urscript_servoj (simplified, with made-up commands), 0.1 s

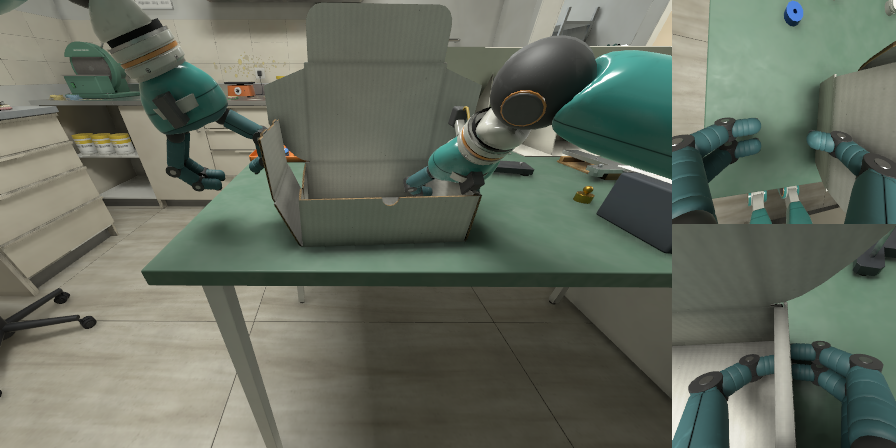R joints 49 39 -38 100 25 -75 139, 600 -171 17, 66 4 -75, 6 -100 0, 4, tips 0 -10 128, 12 12 129, -12 12 129. L joints 65 52 -46 99 71 -78 148, 540 144 71, 28 -28 -92, 4 -95 30, 44, tips 0 31 130, 12 -30 130, -12 -30 130. Torso joints 476. Base. Head 0 32. Camera 196 0 201, 85 0 -52, 0 -100 0
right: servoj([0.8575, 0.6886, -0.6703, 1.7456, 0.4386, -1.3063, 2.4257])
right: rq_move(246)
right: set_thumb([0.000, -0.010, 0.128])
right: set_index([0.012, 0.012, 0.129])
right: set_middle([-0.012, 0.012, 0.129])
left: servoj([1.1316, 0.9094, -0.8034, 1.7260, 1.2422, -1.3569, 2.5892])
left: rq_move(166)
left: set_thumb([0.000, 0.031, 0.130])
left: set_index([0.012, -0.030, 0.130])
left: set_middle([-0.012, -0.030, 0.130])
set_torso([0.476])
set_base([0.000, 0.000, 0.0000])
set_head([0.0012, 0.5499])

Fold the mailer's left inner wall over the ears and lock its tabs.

right: servoj([0.8387, 0.6803, -0.6843, 1.7289, 0.4078, -1.2776, 2.4367])
right: rq_move(255)
right: set_thumb([0.000, -0.001, 0.123])
right: set_index([0.012, 0.003, 0.126])
right: set_middle([-0.012, 0.003, 0.126])
left: servoj([1.1180, 0.8755, -0.7965, 1.7359, 1.2068, -1.2626, 2.6389])
left: rq_move(163)
left: set_thumb([0.000, 0.032, 0.129])
left: set_index([0.012, -0.030, 0.131])
set_torso([0.475])
set_base([0.000, 0.000, 0.0001])
